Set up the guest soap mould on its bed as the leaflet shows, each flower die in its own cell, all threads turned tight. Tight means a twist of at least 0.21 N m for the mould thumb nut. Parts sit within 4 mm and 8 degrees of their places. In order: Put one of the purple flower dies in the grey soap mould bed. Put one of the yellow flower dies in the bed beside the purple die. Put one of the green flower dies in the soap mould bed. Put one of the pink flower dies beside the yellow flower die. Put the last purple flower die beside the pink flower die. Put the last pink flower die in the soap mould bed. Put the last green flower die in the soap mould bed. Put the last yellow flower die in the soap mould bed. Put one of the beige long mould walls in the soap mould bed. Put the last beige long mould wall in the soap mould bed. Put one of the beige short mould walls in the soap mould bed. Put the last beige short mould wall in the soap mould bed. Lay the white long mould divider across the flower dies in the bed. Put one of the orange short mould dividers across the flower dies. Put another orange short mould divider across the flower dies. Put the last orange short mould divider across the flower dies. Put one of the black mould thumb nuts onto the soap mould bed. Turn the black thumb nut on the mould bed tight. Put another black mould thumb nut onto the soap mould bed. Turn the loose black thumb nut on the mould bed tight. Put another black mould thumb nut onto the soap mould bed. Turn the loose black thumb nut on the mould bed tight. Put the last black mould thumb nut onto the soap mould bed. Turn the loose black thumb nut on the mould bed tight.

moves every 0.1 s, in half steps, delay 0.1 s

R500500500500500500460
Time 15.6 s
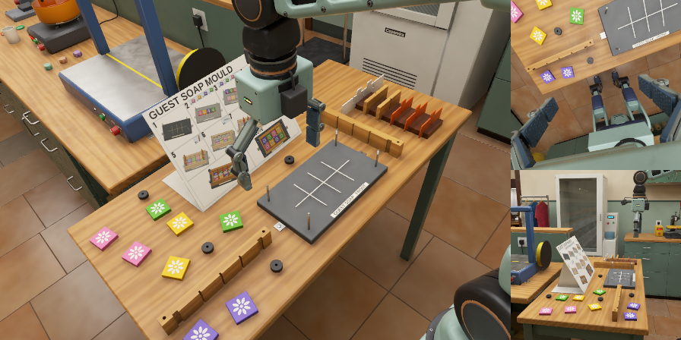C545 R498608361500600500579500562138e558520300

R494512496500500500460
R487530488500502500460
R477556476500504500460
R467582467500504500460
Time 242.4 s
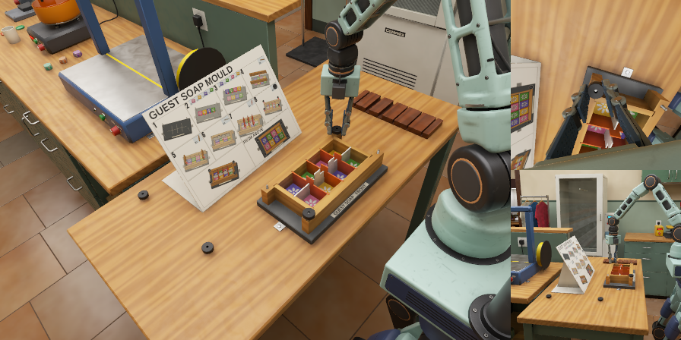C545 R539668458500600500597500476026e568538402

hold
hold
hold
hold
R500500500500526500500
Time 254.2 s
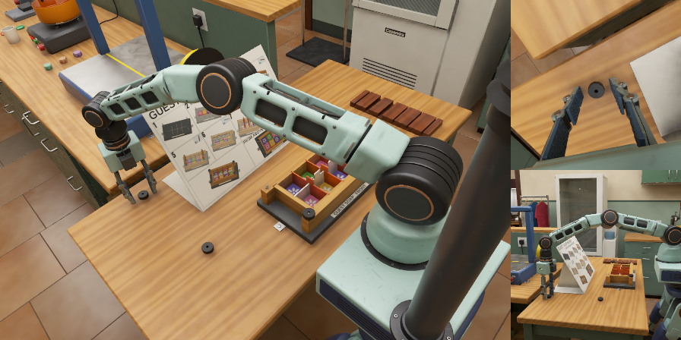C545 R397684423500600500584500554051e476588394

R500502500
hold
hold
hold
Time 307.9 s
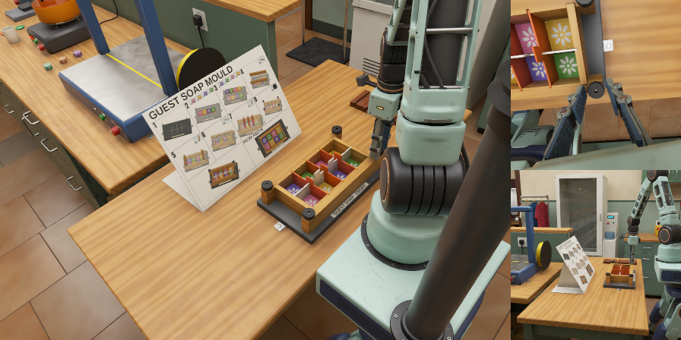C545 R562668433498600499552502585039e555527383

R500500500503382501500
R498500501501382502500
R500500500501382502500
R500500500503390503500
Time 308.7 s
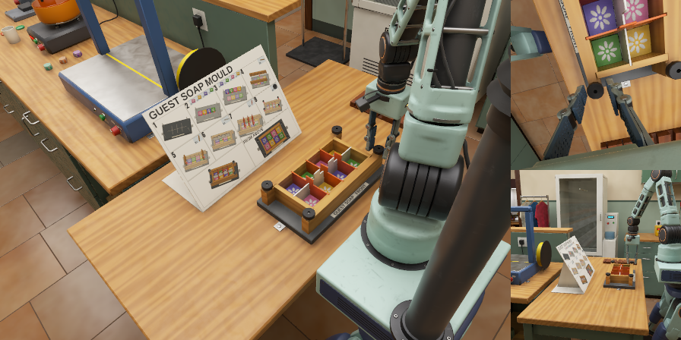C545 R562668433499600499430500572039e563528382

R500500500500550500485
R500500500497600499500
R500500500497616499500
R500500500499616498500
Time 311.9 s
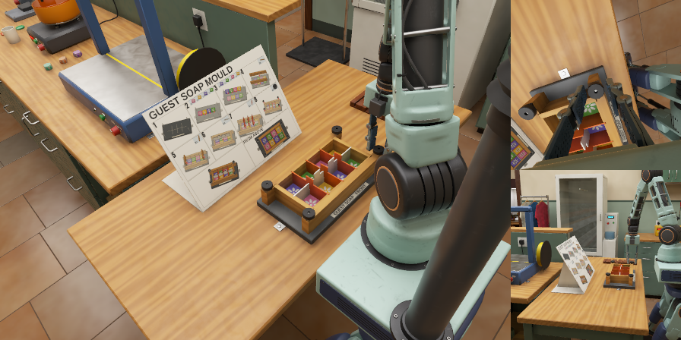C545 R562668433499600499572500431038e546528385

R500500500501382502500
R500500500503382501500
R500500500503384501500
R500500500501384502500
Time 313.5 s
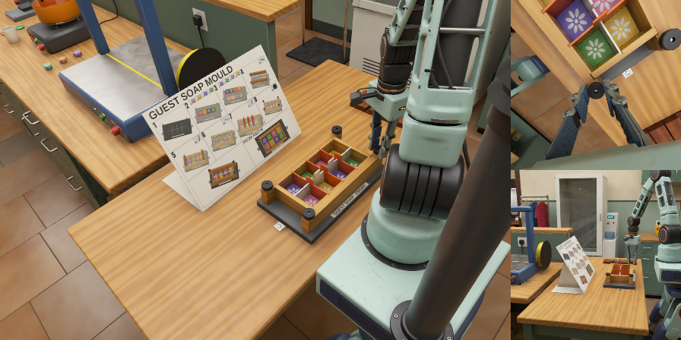C545 R562668433498600499461500592028e561528382

R500500500497618497500
R500500500497616497500
R502500499497618497500
R502500499497618499500
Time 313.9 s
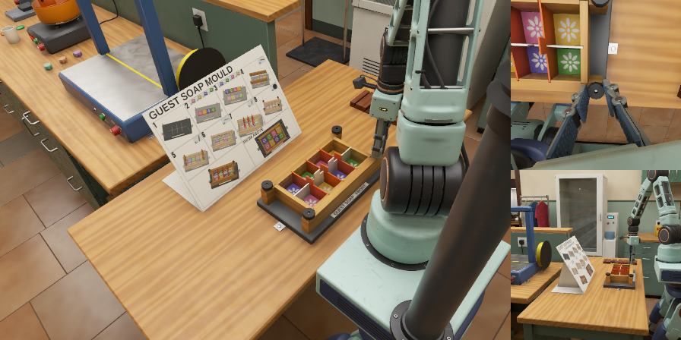C545 R562668433498600500547501588027e556527383

R501500497497618499500
R501500497497612499500
R501500497497584499500
R500500500497556499500
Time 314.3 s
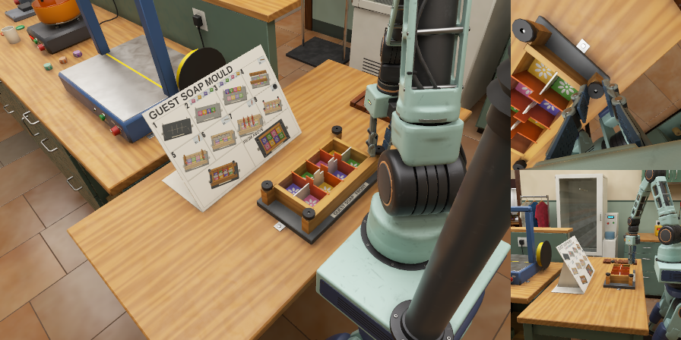C545 R562668433498600500599502512027e552527384

R500500500497542499500
R500500500500538500500
R502500499500538500500
R502500499499544498500
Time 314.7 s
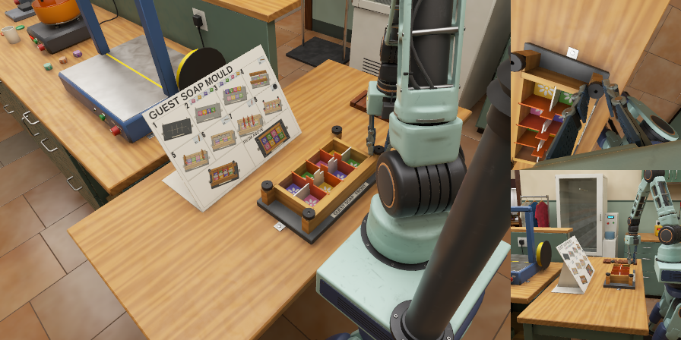C545 R562668433498600499598502482027e549528384

R502500499499572498500
R502500499497600499500
R502500499497614497500
R502500499497618497500
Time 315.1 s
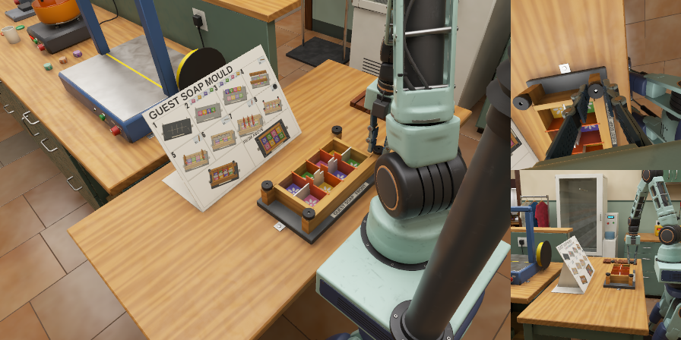C545 R562668433498600500575502434027e547528385

R502500499499618496500
R502500499499618496500
R502500499497618497500
R502500499497618497500
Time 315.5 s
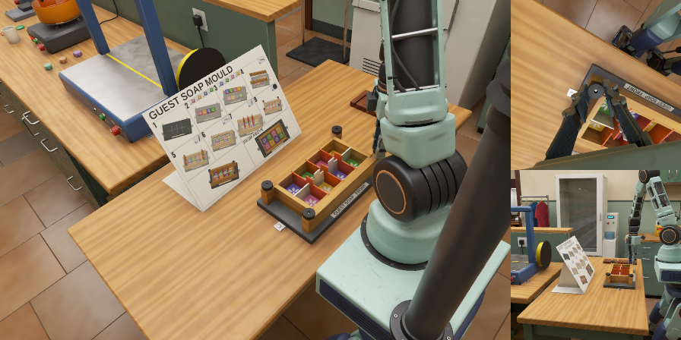C545 R562668433497600500485500401027e541529385

R504500499497620497500e467508508
R504500499497600497511
R504500499497520499500
R500500500498428501500
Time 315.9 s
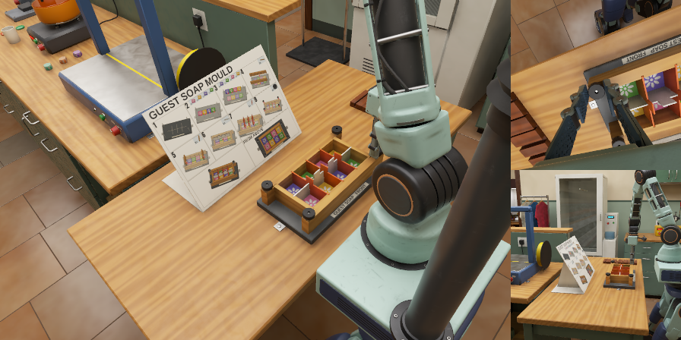C545 R562668433498600500422498438030e534530387

R498500501500388500500
R498500501501380502500
R500500500501384502500
R501500502501384502500
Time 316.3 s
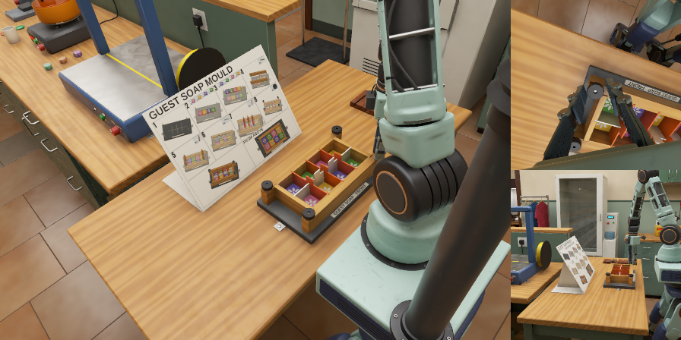C545 R562668433498600499491499400038e540529386

R500500500501384502500
R500500500501384504500
R499500498501382504500
R500500500501384502500
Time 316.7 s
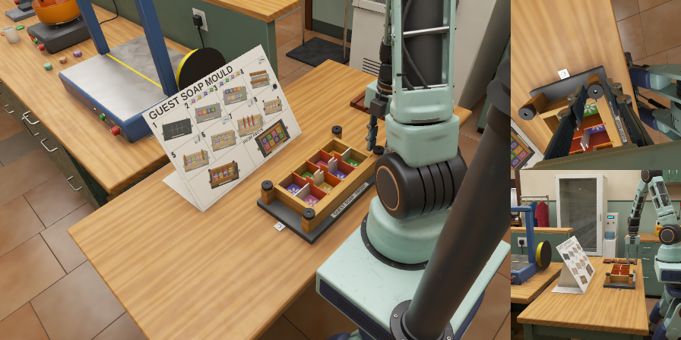C545 R562668433498600499572501431038e546528385

R498500501501384502500
R498500501501382502500
R500500500503382503500
R500500500503392503500
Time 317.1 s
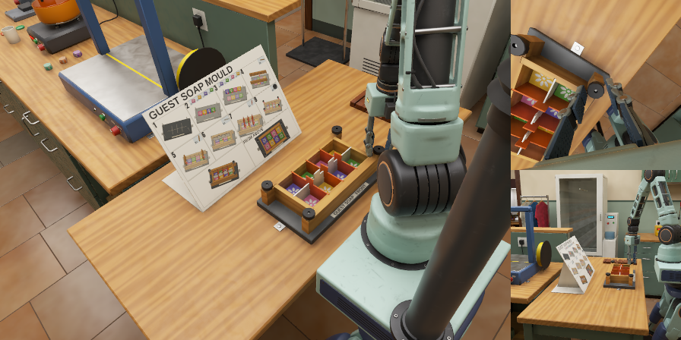C545 R562668433499600499599502513038e551528384

R500500500501432502500
hold
hold
hold
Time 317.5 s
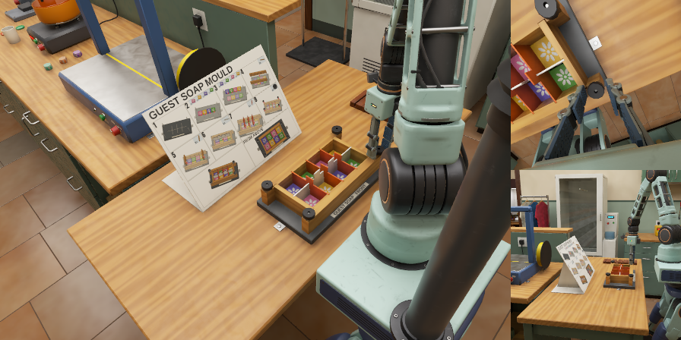C545 R562668433498600499585502552038e554527384

R500500500499550498462
R500500500499600498500
R500500500499616498500
R502500499497616499500
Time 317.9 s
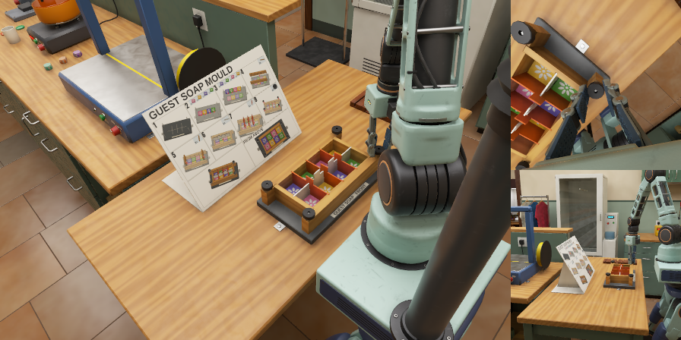C545 R562668433498600499598502517029e552527384

R502500499497616497500
R502500499499612496500
R502500499499588498500
R502500499499562498500
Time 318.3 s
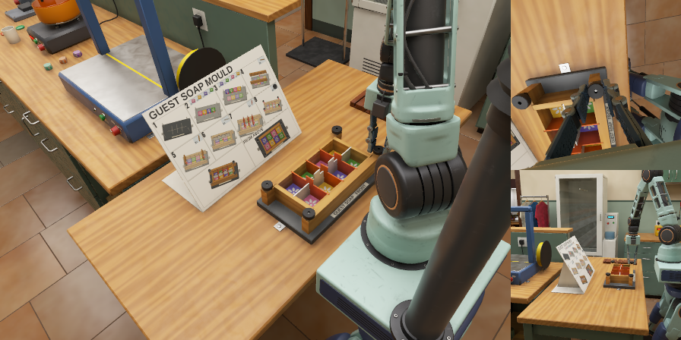C545 R562668433498600500571501429028e547528385

R502500499499550496500
R502500499497548497500
R502500499497546497500
R502500499497546497500
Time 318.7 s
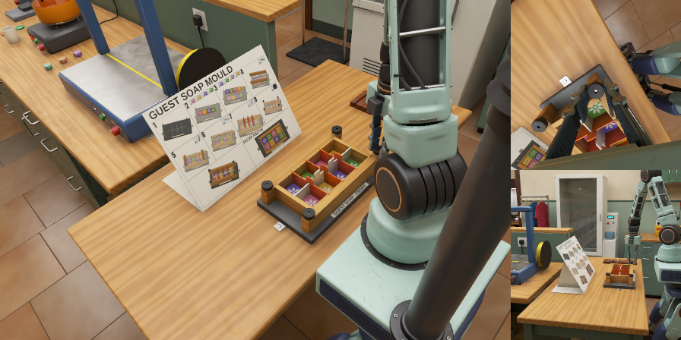C545 R562668433497600500542501409028e544528385

R502500499497548497500
R502500499497546499500
R502500499497532499500
R502500499497522499500
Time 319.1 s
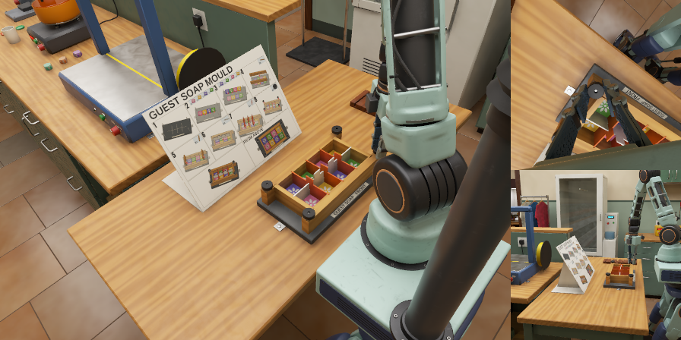C545 R562668433498600500504500400028e542529385

R502500499497516499500
R502500499497514499500
R502500499497516499500
R502500499497518499500
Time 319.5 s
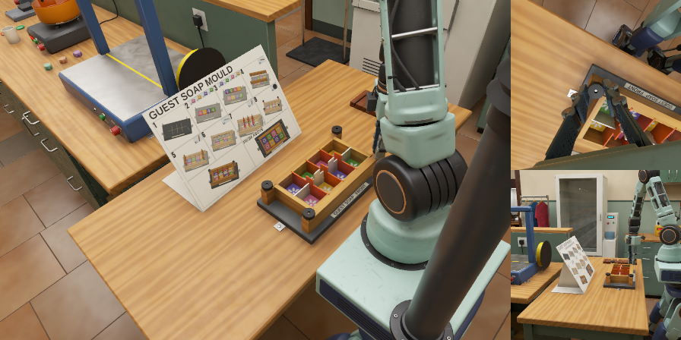C545 R562668433498600501491500400028e541529385

R502500499497528497500
R502500499497540497500
R502500499497546499500
R502500499497548499500
